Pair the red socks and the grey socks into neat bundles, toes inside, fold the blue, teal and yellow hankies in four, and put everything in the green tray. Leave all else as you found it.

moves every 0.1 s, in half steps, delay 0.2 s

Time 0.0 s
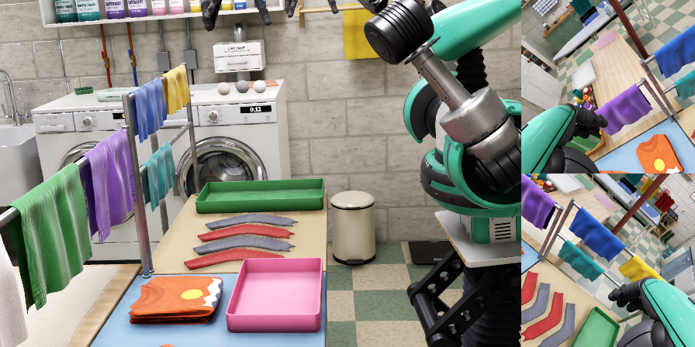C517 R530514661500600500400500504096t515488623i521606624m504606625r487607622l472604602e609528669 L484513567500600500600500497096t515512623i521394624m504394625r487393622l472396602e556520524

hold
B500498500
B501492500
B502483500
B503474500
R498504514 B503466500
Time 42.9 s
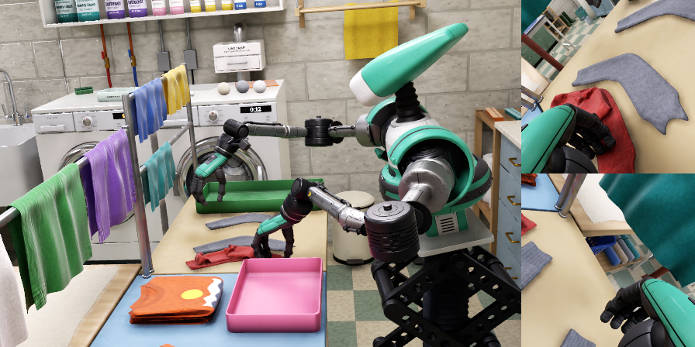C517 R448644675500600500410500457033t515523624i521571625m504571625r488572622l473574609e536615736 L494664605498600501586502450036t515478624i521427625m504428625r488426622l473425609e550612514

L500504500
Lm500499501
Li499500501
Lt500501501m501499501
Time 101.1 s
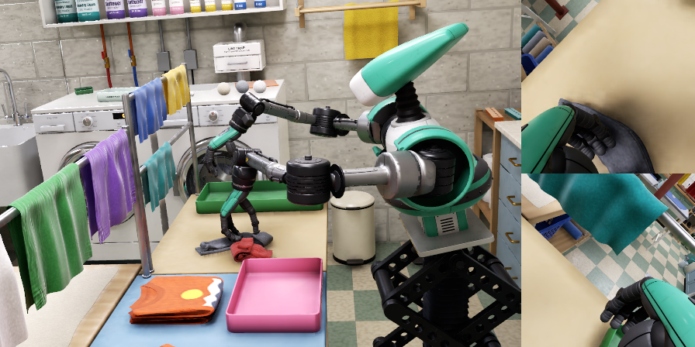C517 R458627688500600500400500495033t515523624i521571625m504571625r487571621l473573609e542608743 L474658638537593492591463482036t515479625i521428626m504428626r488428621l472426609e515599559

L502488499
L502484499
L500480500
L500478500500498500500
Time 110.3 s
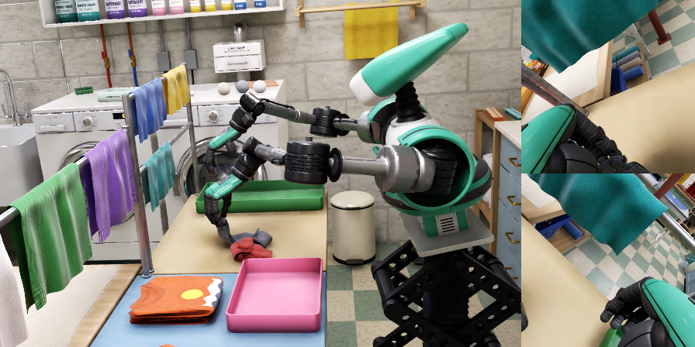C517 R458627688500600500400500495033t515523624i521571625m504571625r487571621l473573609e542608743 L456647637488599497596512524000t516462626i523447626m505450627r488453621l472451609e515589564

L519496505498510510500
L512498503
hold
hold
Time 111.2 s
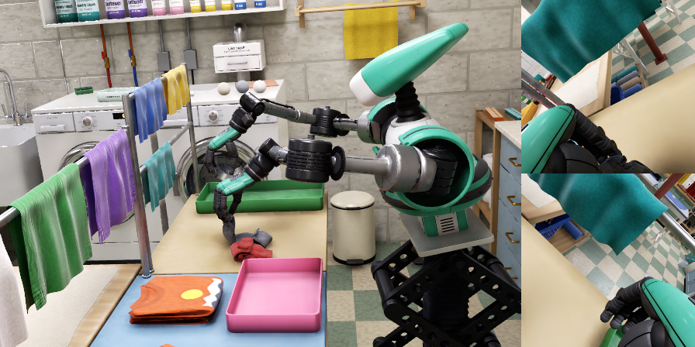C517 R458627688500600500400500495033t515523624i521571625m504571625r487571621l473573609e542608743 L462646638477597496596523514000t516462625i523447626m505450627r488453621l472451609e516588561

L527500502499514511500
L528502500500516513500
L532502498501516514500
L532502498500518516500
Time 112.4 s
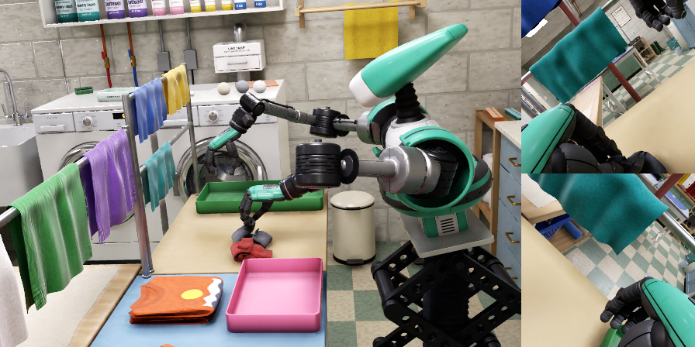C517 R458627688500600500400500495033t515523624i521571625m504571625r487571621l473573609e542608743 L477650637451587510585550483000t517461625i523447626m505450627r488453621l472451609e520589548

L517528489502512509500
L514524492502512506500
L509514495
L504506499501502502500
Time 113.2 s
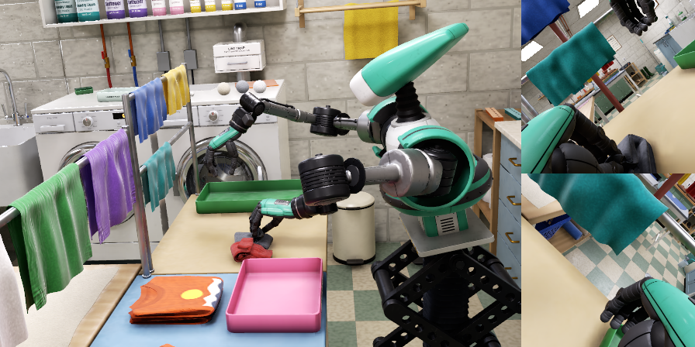C517 R458627688500600500400500495033t515523624i521571625m504571625r487571621l473573609e542608743 L482657635446582518578557475000t517461625i523446627m505450627r488453621l472451609e522594543

L510502500500502500500
L510504500500502500500
hold
L503500500
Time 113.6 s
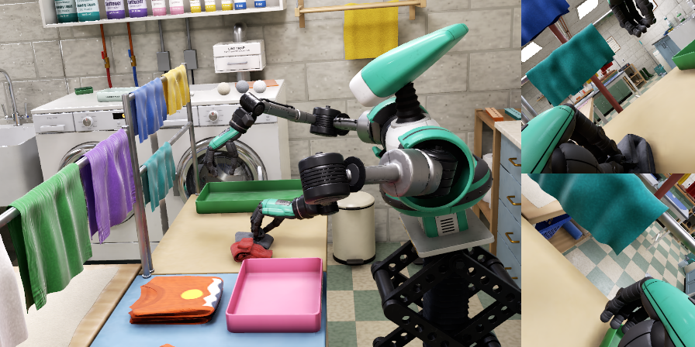C517 R458627688500600500400500495033t515523624i521571625m504571625r487571621l473573609e542608743 L484657635446582518578557474000t517461625i523446627m505450627r488453621l472451609e522594543

hold
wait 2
Lt501476491i497512495m499507496r500499501l500499500
Lt500490495i498501498m499497498r499490502l498491501
Lt499510499i499488499m499484500r499483501l499479501
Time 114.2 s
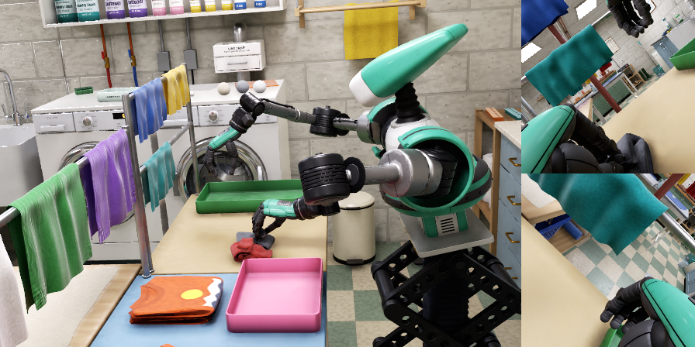C517 R458627688500600500400500495033t515523624i521571625m504571625r487571621l473573609e542608743 L484657635446582519578557473000t517461625i522446627m504450627r488453622l472451609e522594543

Lt499520499i500482500m500480500r500474501l500478500
Lt499522500i500483499m501485499r501482499
Lt499513500i500491499m501490499l501491499
Lt500505500
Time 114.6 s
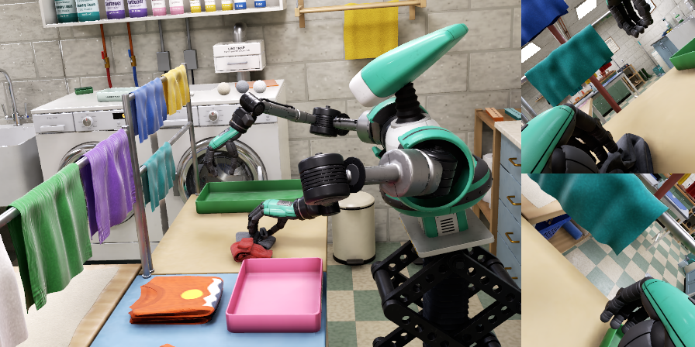C517 R458627688500600500400500495033t515523624i521571625m504571625r487571621l473573609e542608743 L484657635446582519578557473031t515476624i521429626m504431626r487428623l471428610e522594543

hold
Ll501499500
L503500500
L503498500t500501501
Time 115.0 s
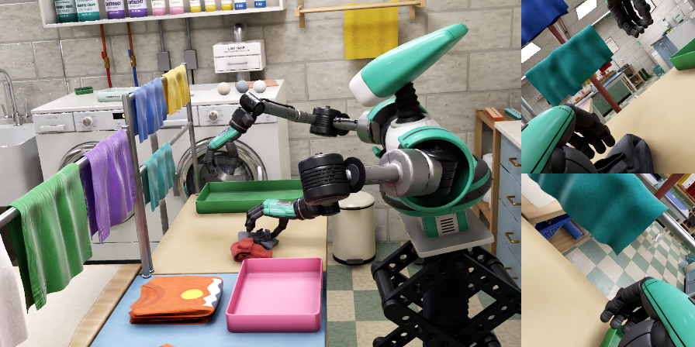C517 R458627688500600500400500495033t515523624i521571625m504571625r487571621l473573609e542608743 L484657635446582519578557473039t515480624i521426625m504426625r488426622l472423609e522594543

L503498500
L504498499
L504498499
L504494499
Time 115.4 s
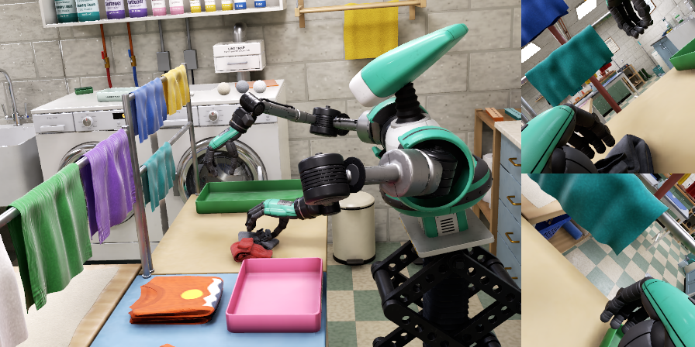C517 R458627688500600500400500495033t515523624i521571625m504571625r487571621l473573609e542608743 L485657635446582519578557473040t515480625i521426625m504426625r488426622l473423609e522594543

L506490498
L507488497
L507484497
L507480497t500500499
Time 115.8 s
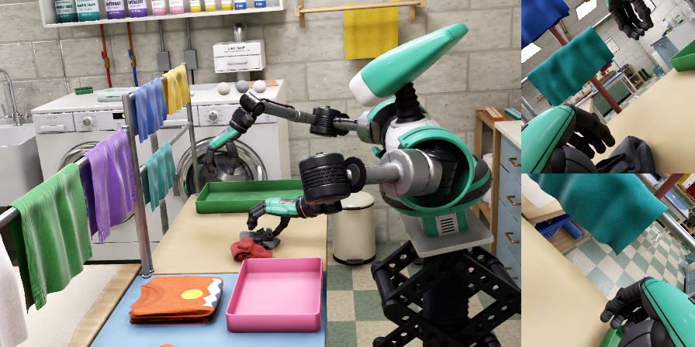C517 R458627688500600500400500495033t515523624i521571625m504571625r487571621l473573609e542608743 L486655634446582519578557473040t515481625i521426625m504426625r488426622l473423609e522593542

L507478497
L506476495497500497500e509478492
L503470495497498493500e512470496
L501466494494496487500
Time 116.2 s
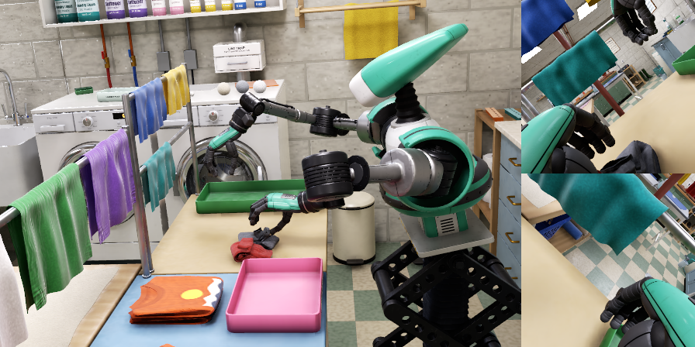C517 R458627688500600500400500495033t515523624i521571625m504571625r487571621l473573609e542608743 L487651634447583518578556473040t515480624i521426625m504426625r488426622l473423609e524590540

L501472492495496484500
L498480488493496482500
L494486487494496479500
L492492483494496479500
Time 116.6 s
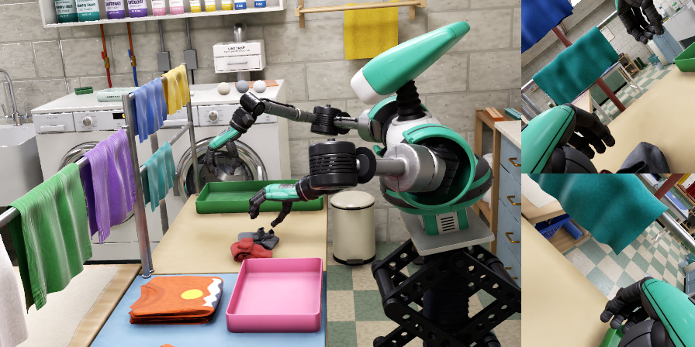C517 R458627688500600500400500495033t515523624i521571625m504571625r487571621l473573609e543607743 L488646632455588514584547473040t515481624i521426625m504426625r488426622l473423609e527585538

L488494479492496478500
L483496475491496476500
L476496470492496473500
L474498467492496471500e519484482
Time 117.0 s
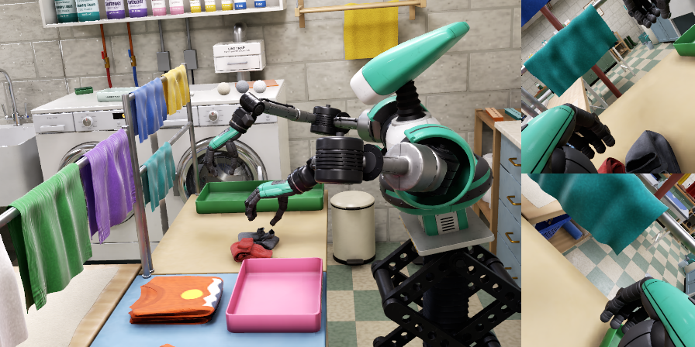C517 R458627688500600500400500495033t515523624i521571625m504571625r487571621l473573609e543607743 L486645627470595508591531474040t515481624i521426625m504426625r488426622l473423609e530582535

L470498463492496471500e517484489
L474498467493496475500
L485496481496498485500
L496498495
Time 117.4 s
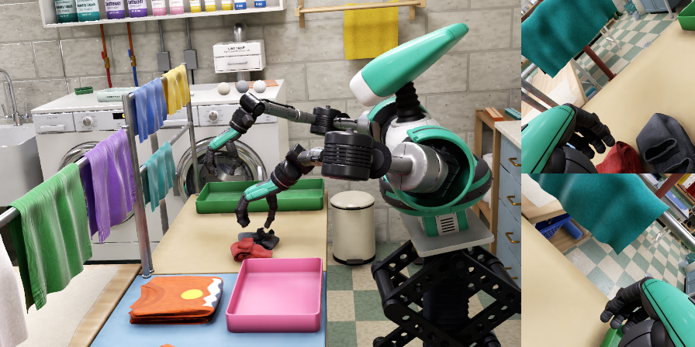C517 R458627688500600500400500495033t515523624i521571625m504571625r487571621l473573609e542608743 L481645620489599503596511476040t515481624i521426625m504426625r488426622l473423609e533579533

hold
hold
L494500499498498491500
L487500500496496483500
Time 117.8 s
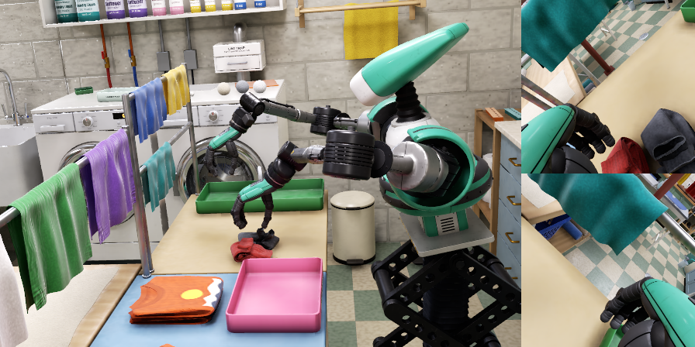C517 R458627688500600500400500495033t515523624i521571625m504571625r487571621l473573609e542608743 L480644620491600502597509476040t515481624i521426625m504426625r488426622l473423609e533579533

L483500501495496478500
L483500501495496478500
L482498499494496477500
L480500501496496475500
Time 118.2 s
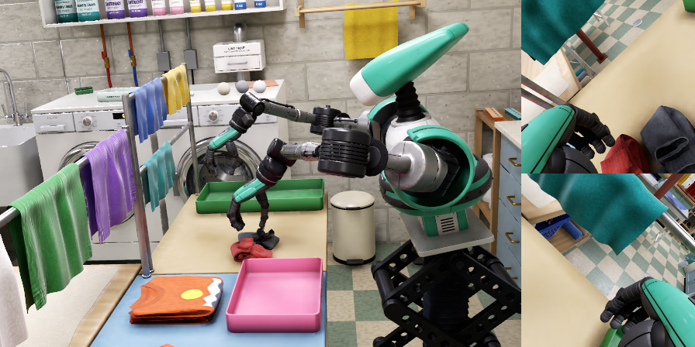C517 R458627688500600500400500495033t515523624i521571625m504571625r487571621l473573609e542608743 L477645619507600499597492479040t515481624i521426625m504426625r488426622l473423609e531578536

L481500502496494475500
L483502501496494475500e482496532
L483502501494496477500e484496531
L484502500495496478500
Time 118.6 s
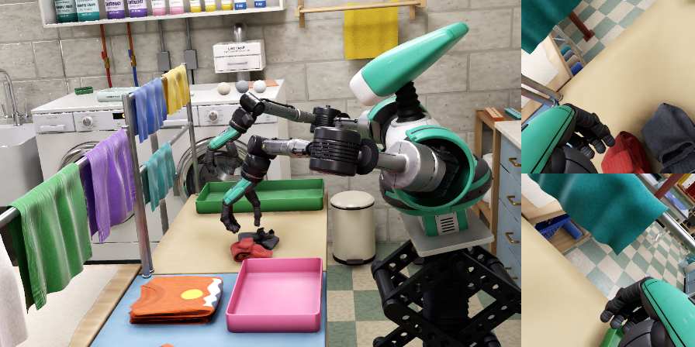C517 R458627688500600500400500495033t515523624i521571625m504571625r487571621l473573609e542608743 L474645619523597496596476482040t515481624i521426625m504426625r488426622l473423609e527578542

L486502501495496481500
L487504500496496483500
L490504500497498487500
L494504499498498491500
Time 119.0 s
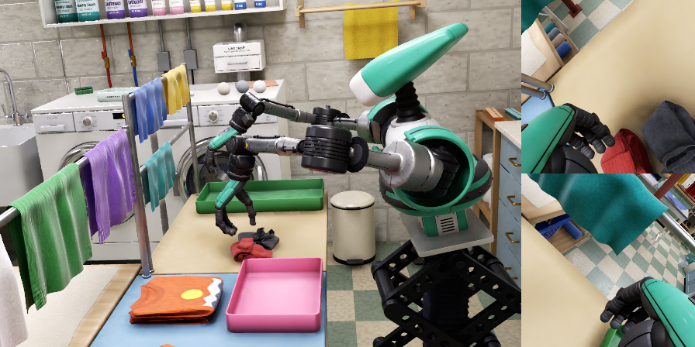C517 R458627688500600500400500495033t515523624i521571625m504571625r487571621l473573609e542608743 L472645619537593494591462486040t515481624i521426625m504426625r488426622l473423609e523579548

L497508500499498496500
L499512498
L502522499
L504530499500500500500
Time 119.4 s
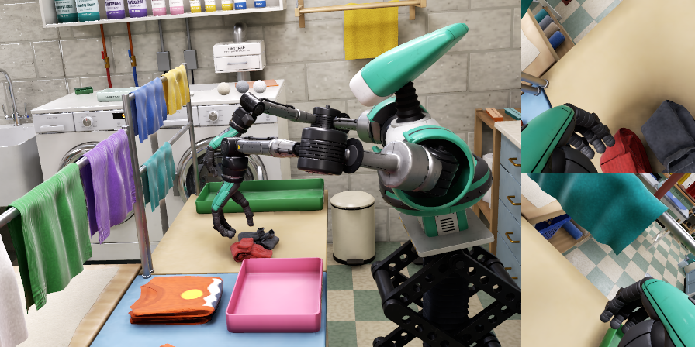C517 R458627688500600500400500495033t515523624i521571625m504571625r487571621l473573609e542608743 L471647619542591494590458487040t515481624i521426625m504426625r488426622l473423609e522581550

L507526499
L508516501
L514508499
L523504497
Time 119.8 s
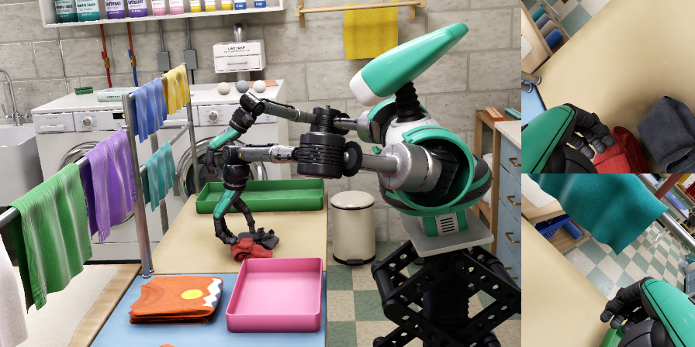C517 R458627688500600500400500495033t515523624i521571625m504571625r487571621l473573609e542608743 L472652619542591494590458487040t515481624i521426625m504426625r488426622l473423609e521583549

L530500496
L533498499
L530498499e508490491
L530500499e508490491
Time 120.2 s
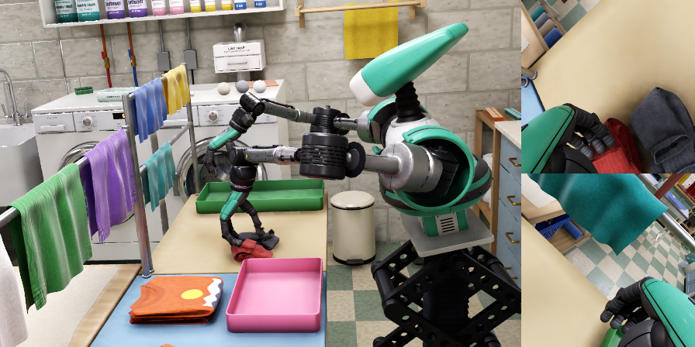C517 R458627688500600500400500495033t515523624i521571625m504571625r487571621l473573609e542608743 L478653619542591494590458487040t515481624i521426625m504426625r488426622l473423609e523582546

L527500499e508492491
L526500497
L524502498
L524500498
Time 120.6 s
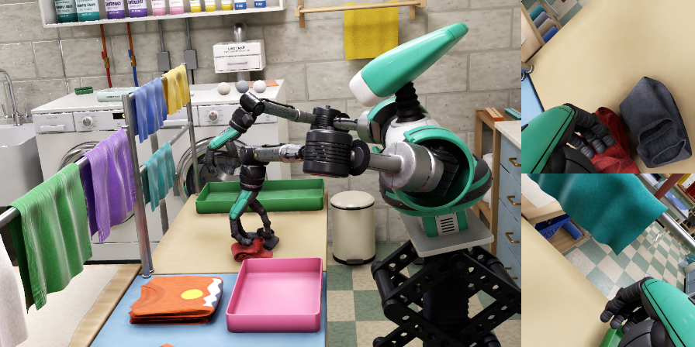C517 R458627688500600500400500495033t515523624i521571625m504571625r487571621l473573609e542608743 L483653619542591494590458487040t515481624i521426625m504426625r488426622l473423609e525581544

L523502500
L522502498
L520504499
L520506499
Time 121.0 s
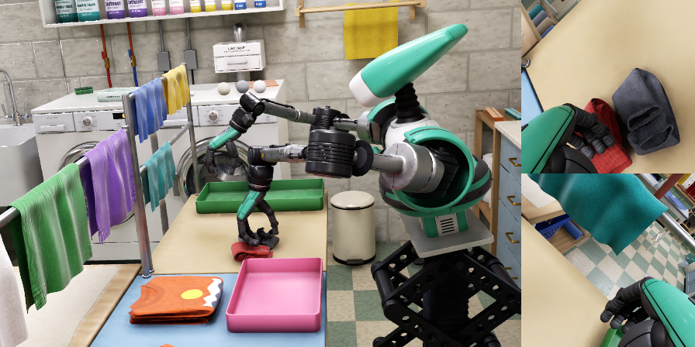C517 R458627688500600500400500495033t515523624i521571625m504571625r487571621l473573609e542608743 L488654619542591494590458487040t515481624i521426625m504426625r488426622l473423609e526580542

L520508499
L517508499
L516508500
L514506499
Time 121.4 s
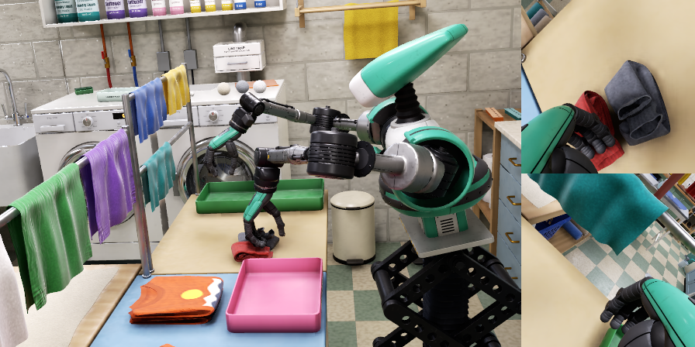C517 R458627688500600500400500495033t515523624i521571625m504571625r487571621l473573609e542608743 L492655618542591494590458487040t515481624i521426625m504426625r488426622l473423609e526581541

L514506499
L514504499
L513504500
L512504498
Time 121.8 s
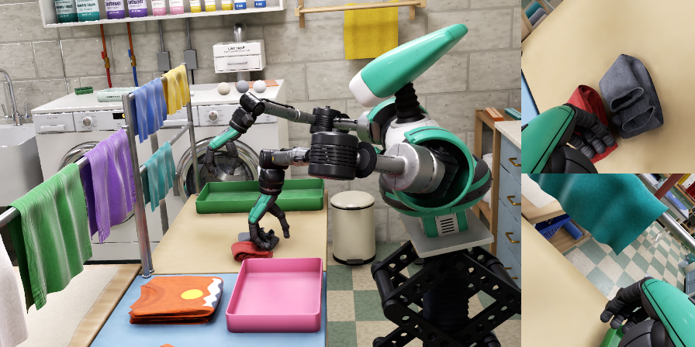C517 R458627688500600500400500495033t515523624i521571625m504571625r487571621l473573609e542608743 L495657618542591494590458487040t515481624i521426625m504426625r488426622l473423609e527581540

L510504500
L510504500
hold
hold
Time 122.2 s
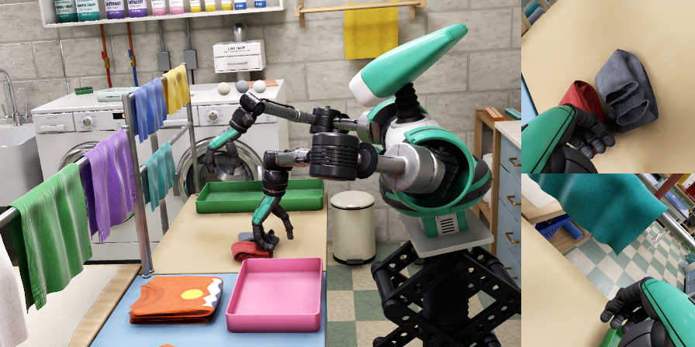C517 R458627688500600500400500495033t515523624i521571625m504571625r487571621l473573609e542608743 L497657618542591494590458487040t515481624i521426625m504426625r488426622l473423609e527581540

hold
L503488500e503490503
L504478499e506486501
L506470501e507484499
L506470501
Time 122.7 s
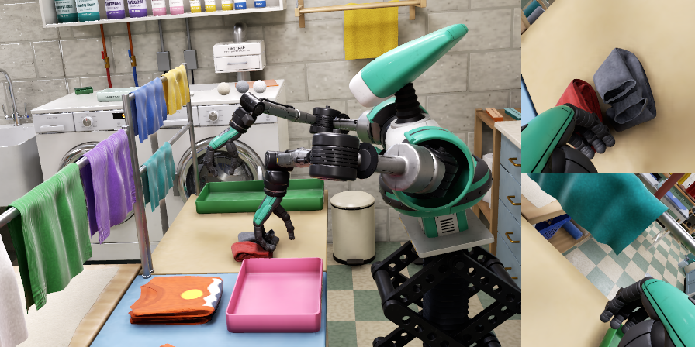C517 R458627688500600500400500495033t515523624i521571625m504571625r487571621l473573609e542607743 L497656618542591494590458487040t515481624i521426625m504426625r488426622l473423609e528580539

L500466503500502500500
L493462508500504500500
L489460519500508500500
L486462527500510500500
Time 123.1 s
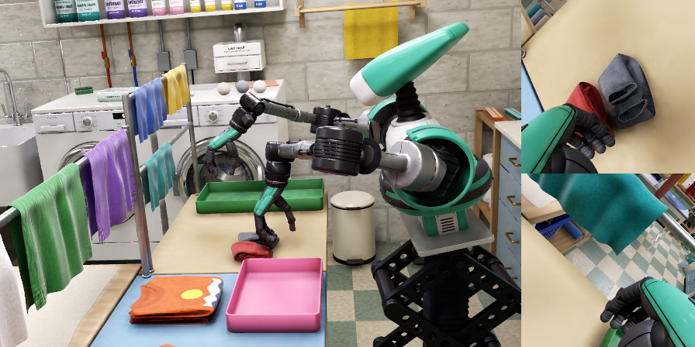C517 R458627688500600500400500495033t515523624i521571625m504571625r487571621l473573609e542608743 L498650619542591494590458487040t515481624i521426625m504426625r488426622l473423609e529577539

L482468532499512498500
L479476535500512500500
L479486535500510500500
L478496533500508500500
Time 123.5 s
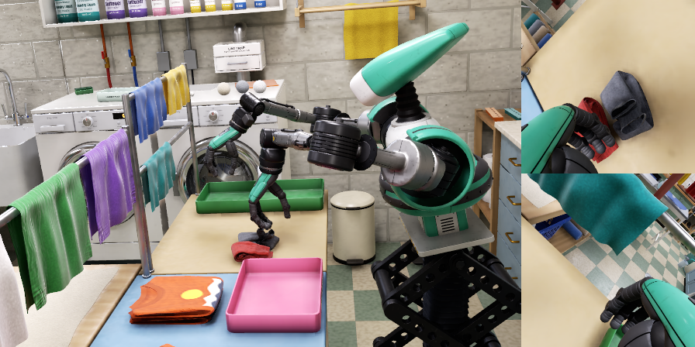C517 R458627688500600500400500495033t515523624i521571625m504571625r487571621l473573609e542608743 L495642624541591490588457480040t515481624i521426625m504426625r488426622l473423609e526576545

L477500532500508500500e487498531
L475502530501508502500
L476504527501506502500
L476506527500506500500
